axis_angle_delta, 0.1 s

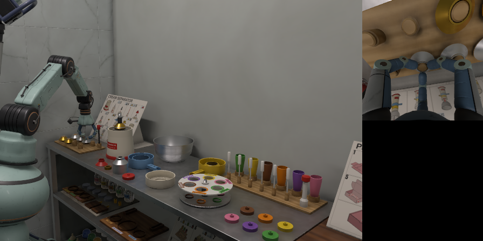R 453 374 36, 0 0 -100, 71 71 0, 22, tips 0 -19 132, 17 9 132, -17 10 132. Base. Camera -517 -1433 567, 68 71 -20, 72 -69 1

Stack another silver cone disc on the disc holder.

position: 0.0 -0.1 1.9; rotation: 0.53 0.49 -0.69 0.1; gripper: 0.7; thumb: 0.0 0.2 -0.1; index: -0.3 -0.2 -0.1; middle: 0.3 -0.2 -0.1
base: 0.0 0.0 0.0
